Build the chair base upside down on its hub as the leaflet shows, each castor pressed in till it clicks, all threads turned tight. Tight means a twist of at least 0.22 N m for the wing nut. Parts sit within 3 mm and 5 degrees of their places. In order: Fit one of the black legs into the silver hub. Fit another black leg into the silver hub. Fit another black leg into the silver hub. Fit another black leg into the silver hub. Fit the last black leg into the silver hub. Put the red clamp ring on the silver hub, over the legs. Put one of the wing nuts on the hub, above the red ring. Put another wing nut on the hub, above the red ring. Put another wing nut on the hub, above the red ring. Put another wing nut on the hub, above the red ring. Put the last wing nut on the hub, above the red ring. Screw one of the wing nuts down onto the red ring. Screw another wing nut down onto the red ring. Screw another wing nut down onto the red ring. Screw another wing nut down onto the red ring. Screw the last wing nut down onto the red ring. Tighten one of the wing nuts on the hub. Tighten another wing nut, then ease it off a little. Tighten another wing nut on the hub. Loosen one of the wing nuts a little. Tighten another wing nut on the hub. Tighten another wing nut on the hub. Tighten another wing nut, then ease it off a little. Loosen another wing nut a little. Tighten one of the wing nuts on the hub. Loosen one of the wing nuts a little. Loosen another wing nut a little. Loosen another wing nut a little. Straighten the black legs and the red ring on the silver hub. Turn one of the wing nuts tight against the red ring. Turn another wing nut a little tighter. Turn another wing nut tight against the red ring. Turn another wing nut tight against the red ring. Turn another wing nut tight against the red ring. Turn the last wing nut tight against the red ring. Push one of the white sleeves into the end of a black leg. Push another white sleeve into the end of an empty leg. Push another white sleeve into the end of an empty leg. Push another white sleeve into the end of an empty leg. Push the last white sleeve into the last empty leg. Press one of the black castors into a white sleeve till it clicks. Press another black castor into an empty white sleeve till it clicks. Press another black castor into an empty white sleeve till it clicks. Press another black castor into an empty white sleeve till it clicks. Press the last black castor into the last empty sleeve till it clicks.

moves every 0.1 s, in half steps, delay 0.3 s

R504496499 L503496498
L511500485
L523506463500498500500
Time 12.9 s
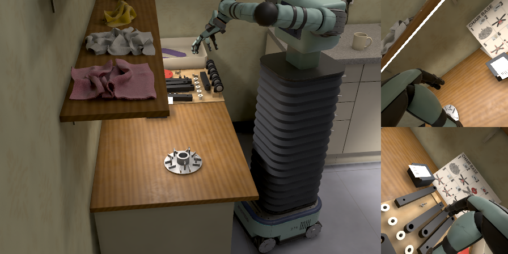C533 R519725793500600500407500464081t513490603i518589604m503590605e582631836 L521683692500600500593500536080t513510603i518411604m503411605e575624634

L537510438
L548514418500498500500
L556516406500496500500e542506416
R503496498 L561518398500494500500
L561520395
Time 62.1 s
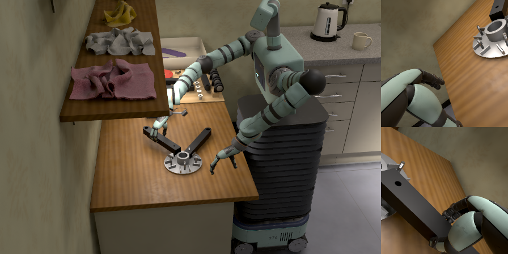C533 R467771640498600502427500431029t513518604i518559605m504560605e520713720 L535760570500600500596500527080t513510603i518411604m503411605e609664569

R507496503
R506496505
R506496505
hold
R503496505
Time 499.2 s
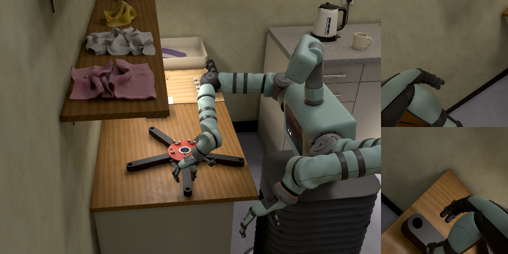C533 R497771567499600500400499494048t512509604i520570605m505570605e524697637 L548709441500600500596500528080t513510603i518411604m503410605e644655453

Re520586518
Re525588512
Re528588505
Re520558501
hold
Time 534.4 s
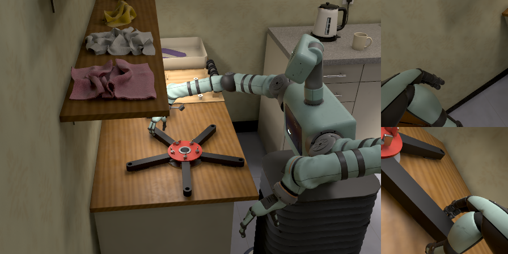C533 R463779667499600500423500437050t512509604i520571605m506571605e550717679 L548709441500600500596500529080t513510603i518411604m503410605e644655453

R503498501
R499498498i500493500
R499496498m500494500
hold
hold
hold
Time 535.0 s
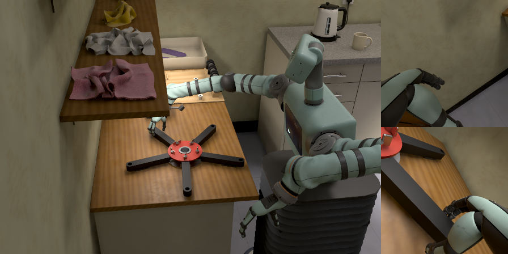C533 R463779667500600500423500436048t512509604i520569605m505569605e550718678 L548709441500600500596500528080t513510603i518411604m503410605e644655453

R504484502
R504468502i500497500m500498499
R504452502500502500500
R508442502500504500500
R524442500500512500500i500502500m500502500e527454532
R542450501500524500500i500503500m500503501
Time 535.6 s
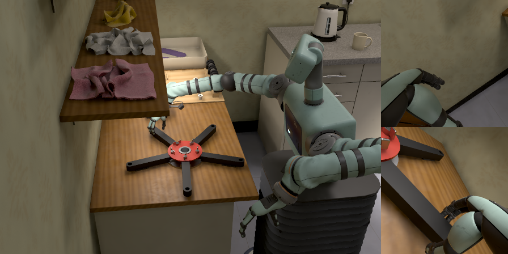C533 R462776667500600500423500436047t512509604i520568605m505568605e550716679 L548709441500600500596500528080t513510603i518411604m503410605e644655453

R567466502500538500500i500503500
R592482503500550500500i500502500
R609492503499558498500
R618498502499564498500
R619498501497566499500
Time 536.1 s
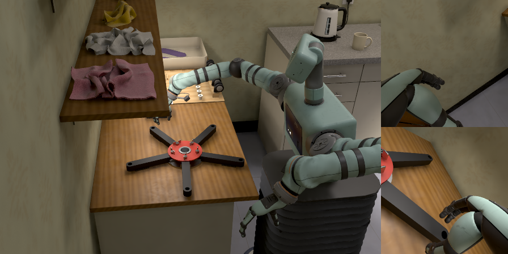C533 R469764668500600501414500449047t512509604i520568605m505569605e562702690 L548709441500600500596500528080t513510603i518411604m503410605e644655453

R619496501497566499500
R615498501500566500500
R609500503500562500500
R592514503500552500500
R573528503500542500500
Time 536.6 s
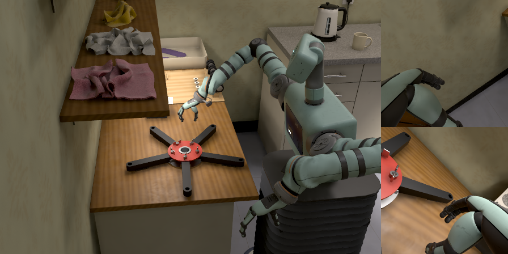C533 R503762668500600501401500511048t512509604i520570605m505569605e583681696 L548709441500600500596500528080t513510603i518411604m503410605e644655453

R544538504502526499500
R521538502501512497500
R510522500
R503504501
hold
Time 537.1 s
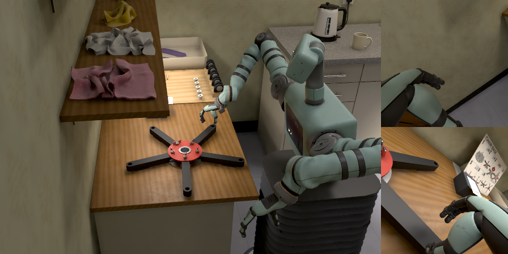C533 R525768669499600501415499552048t512509604i520570605m505569605e587677696 L548709441500600500596500528080t513510603i518411604m503410605e643655453

hold
R502510499
R500524500
R501524502498500501500
R501520502
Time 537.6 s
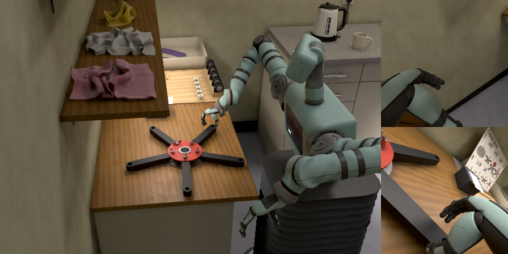C533 R526771669501600501416500554048t512509604i520570605m505569605e586679696 L548709441500600500596500528080t513510603i518411604m503410605e644655453

R501514502
R504510499501500502500
R508504494
R512500492
R513498494
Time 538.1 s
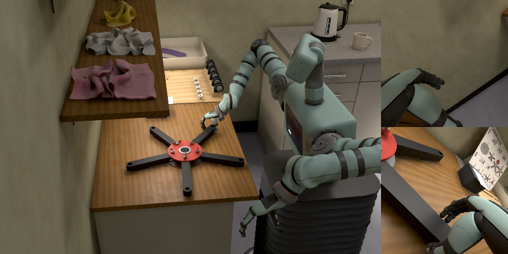C533 R526777669500600500416500554048t512509604i520570605m505569605e584684697 L548709441500600500596500528080t513510603i518411604m503410605e644655453

R513498494
R511498495
R508498494
Ri500497500
R508496497i500496500m500496499
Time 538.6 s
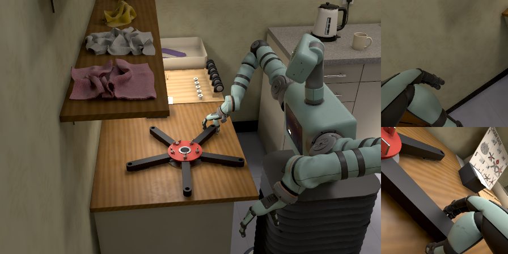C533 R528779668499600501416499554050t512509604i520572605m505572606e584685697 L548709441500600500596500528080t513510603i518411604m503410605e644655453

Ri499495500m500495499
R503498498i499494500m500494499
R498498501
R495496503i500494500
R497496502i500494500m500495500
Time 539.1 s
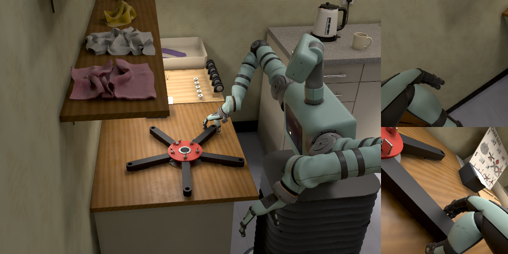C533 R529778667499600501416499554052t512509604i520573605m505573605e584685697 L548709441500600500596500528080t513510603i518411604m503410605e644655453

hold
Ri500497500
hold
Rm500499499
R503484498i500499499
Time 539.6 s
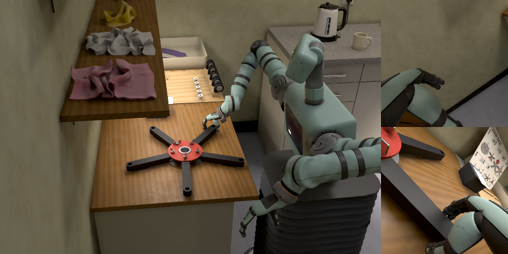C533 R527779668500600500416499554047t512509604i520568605m505568605e584685697 L548709441500600500596500528080t513510603i518411604m503410605e644655453

R503472498i500499500
R502464499m500499500
R503462501i500499500m500499500
R503476501i500501500m500501501
Ri500502500m500502500
R500496500i500502500m500502500
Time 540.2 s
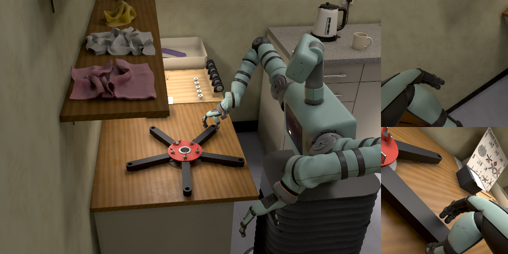C533 R528773668500600500416499554046t512509604i520567605m505568605e585681697 L548709441500600500596500528080t513510603i518411604m503410605e644655453

hold
hold
hold
R503498501
hold
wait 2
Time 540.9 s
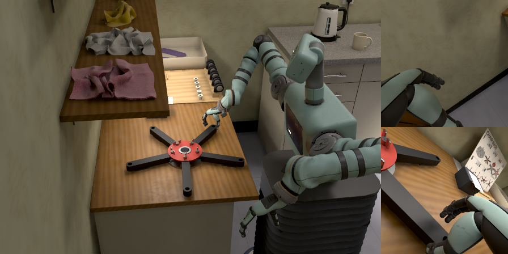C533 R528771668500600500416499554049t512509604i520569605m505570605e586678696 L548709441500600500596500528080t513510603i518411604m503410605e644655453

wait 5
Re513512501
Re532540515
Re561580529
Re586610533
Re592626524
Re568616507
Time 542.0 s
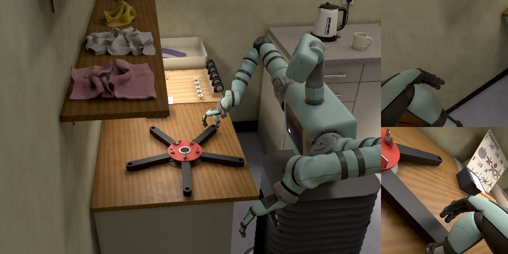C533 R527772666500600500415500552049t512509604i520570605m505570605e587681697 L548709441500600500596500528080t513510603i518411604m503410605e644655453

Re536576500
hold
hold
hold
hold
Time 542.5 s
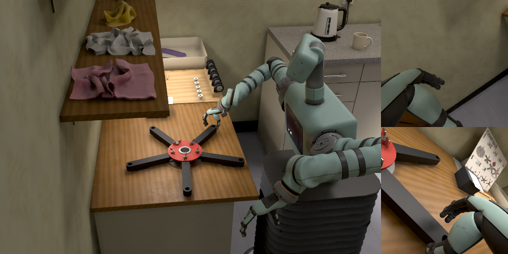C533 R528771668500600500416500554049t512509604i520570605m505570605e604708701 L549709442500600500596500528080t513510603i518411604m503410605e643655453

R505476494498494501500
R507458485497486502500
R512460472492472503500
R519468458488460503500
R523478445485450506500
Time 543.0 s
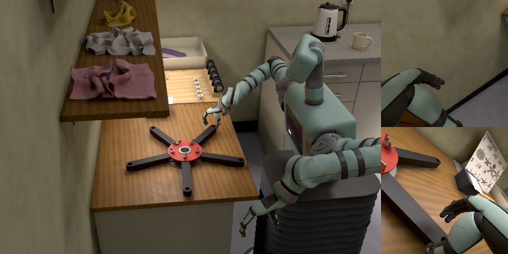C533 R528768667499600500414499551049t512509604i520570605m505570605e605707701 L548709441500600500596500528080t513510603i518411604m503410605e643655453

R526490439482440505500
R525496437481436504500
R525498434478436500500
R524500433479436498500
R523498431479436495500e452454504
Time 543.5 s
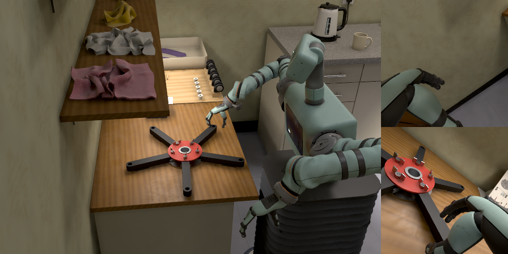C533 R534762652499599486400500507049t512509604i520570605m505570605e616706701 L548709441500600500596500528080t513510603i518411604m503410605e643655453

R523498431480436492500e433456502
R521498432480438489500e421470498
R521498435482440488500e416488494
R520498438485442489500e427528497
R520498438487442485500e438582494
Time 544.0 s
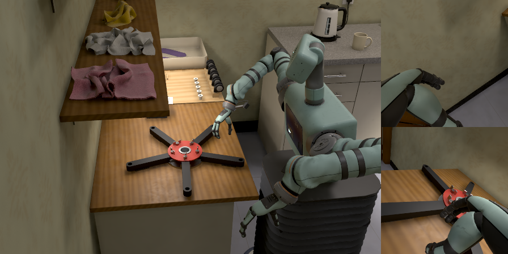C533 R541762633517595472414500448049t512509604i520570605m505570605e607696701 L548709441500600500596500529080t513510603i518411604m503410605e643655453

R522500434489438484500e430610483 Le500500500
R520512438490442485500
R517526447493452486500
R513534462498468489500
R508536480499484496500
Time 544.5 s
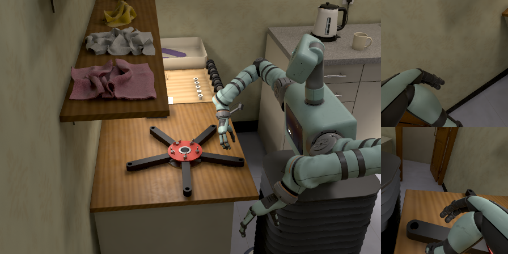C533 R547763615543587478455500410049t512509604i520570605m505570605e587708699 L548709441500600500596500528080t513510603i518411604m503410605e644655453

R506524491499492498500
R504506499500498500500
hold
hold
R498512501
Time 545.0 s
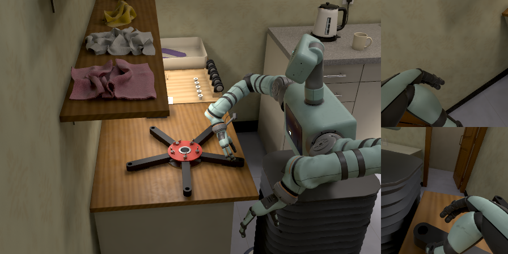C533 R549771608553584486476500403049t512509604i520570605m505570605e576725692 L548709441500600500596500529080t513510603i518411604m503410605e644655453

R498524504
R501524504501502502500
R502520503
R501514502
R500510500
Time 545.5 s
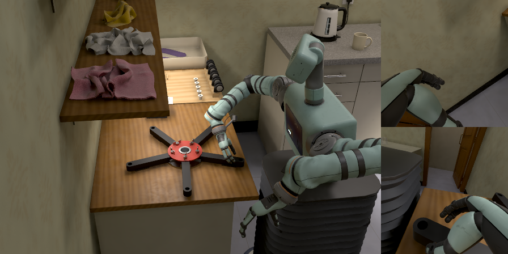C533 R549775609553584486475500403049t512509604i520570605m505570605e577727692 L548709441500600500596500528080t513510603i518411604m503410605e644655453

R500506493
R498500487
R497498485
R498498487
R499496491
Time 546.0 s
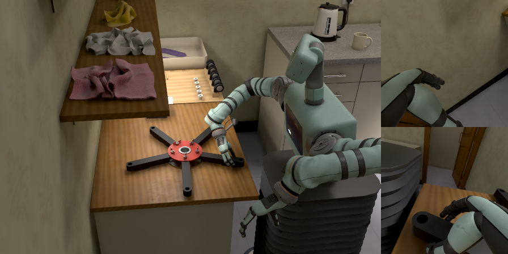C533 R549779608552584487475500403049t512509604i520570605m505570605e577729691 L548709441500600500596500528080t513510603i518411604m503410605e644655453

R501496494
R502498496t500504500
R501498497
Rt501506500
hold
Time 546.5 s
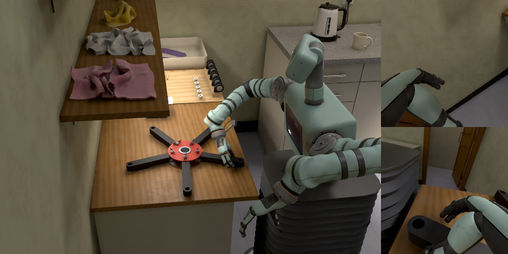C533 R548779605552584487475500403052t512505604i520570605m505570605e575731689 L548709441500600500596500528080t513510603i518411604m503410605e644655453

R502496503t500507500
R504496509t500508501
hold
R502498503
hold
hold
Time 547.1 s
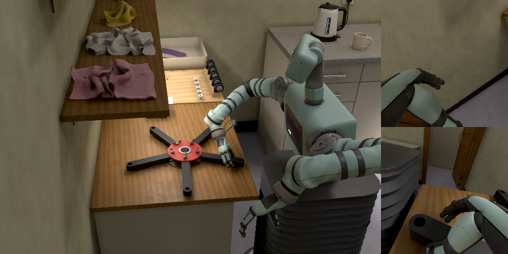C533 R548779607552584486475500403048t513510605i520570605m505570605e576730690 L548709441500600500596500528080t513510603i518411604m503410605e644655453

R503498501
R506498501
R505498497t500501499
R502498492
R499498491t501501499
R498498494
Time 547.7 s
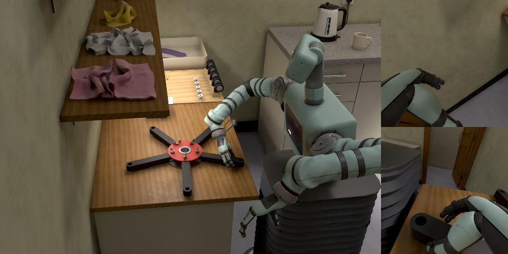C533 R548779607552584487475500403046t513511605i520570605m505570605e576730690 L548709441500600500596500528080t513510603i518411604m503410605e644655453

hold
R501496497500502500500
hold
Rt500505500
R503496505t500506500
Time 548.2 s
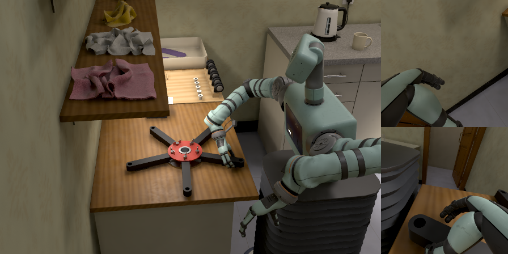C533 R548779606552584487475500403050t513507604i520570605m505570605e575731689 L548709441500600500596500528080t513510603i518411604m503410605e644655453

R506496508
R503498505
hold
hold
R503482501
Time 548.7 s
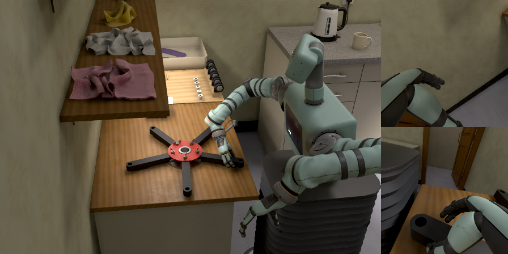C533 R548779606552584486474500403047t513510604i520570605m505570605e576730690 L548709441500600500596500528080t513510603i518411604m503410605e644655453

R503466501t501501500
R500456500
R497450499500502500500
R481452501500514500500t500498500
R462456502499528503500
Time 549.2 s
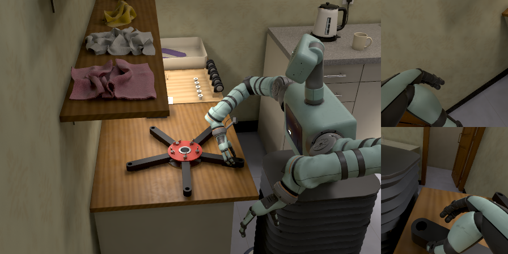C533 R548774606552584486474500403046t513511604i520570605m505570605e576728691 L548709441500600500596500528080t513510603i518411604m503410605e644655453

R438466501501544504500t499498500
R420476499502558503500
R410486499503566505500
R405494500505570507500t500499500e491500497
R404498498505572507500e483510490
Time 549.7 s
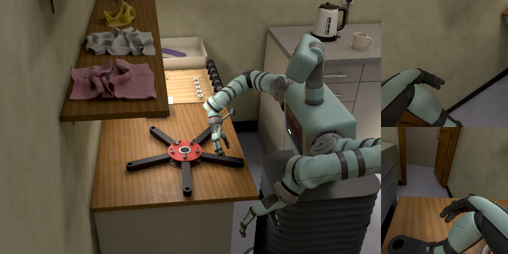C533 R537763606545585474449501414048t513510604i520570605m505570605e575720693 L548709441500600500596500528080t513510603i518411604m503410605e644655453

R406498497505572507500e476520483
R406496497506570505500e466536472
R403498496506572505500
R402498495505574504500
R402496495507572503500
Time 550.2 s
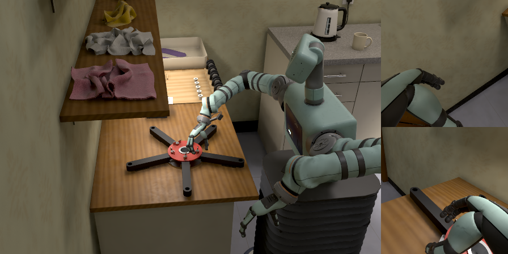C533 R509762605518588457407501463048t513509604i520570605m505570605e570720691 L548709441500600500596500528080t513510603i518411604m503410605e644655453

R402496495508572502500
R402498495508574502500
R402498492508572502500
R404496491509572499500
R402500492508572497500
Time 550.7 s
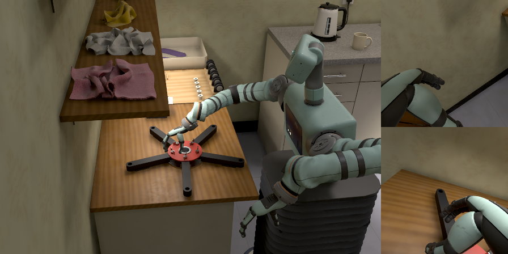C533 R481762604489591460405501530048t513509604i520570605m505570605e555732676 L548709441500600500596500529080t513510603i518411604m503410605e644655453

R405504492506570498500
R417516492506562498500
R434528492506550498500
R461532496504532499500
R483530500503516501500
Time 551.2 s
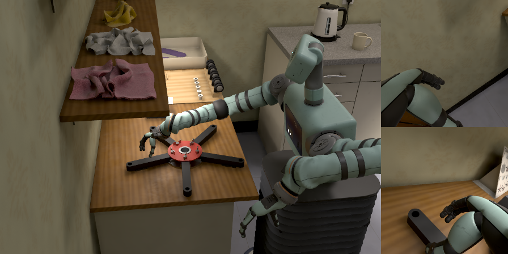C533 R452764602471593479444501583049t513509604i520570605m505570605e536735645 L548709441500600500596500529080t513510603i518411604m503410605e644655453

R495518503
R502504503501502502500
hold
R503498501
R503500501
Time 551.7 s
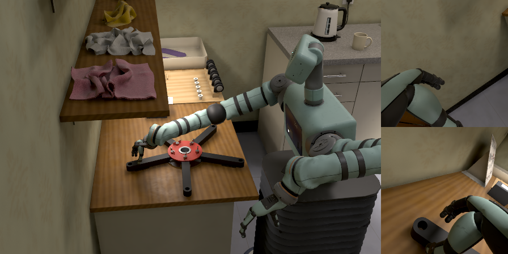C533 R444771602469594487462500593049t513509604i520570605m505570605e530730626 L548709441500600500596500528080t513510603i518411604m503410605e644655453

R504510502
R505522504
R503524505500502500500
R503520505
R504514502
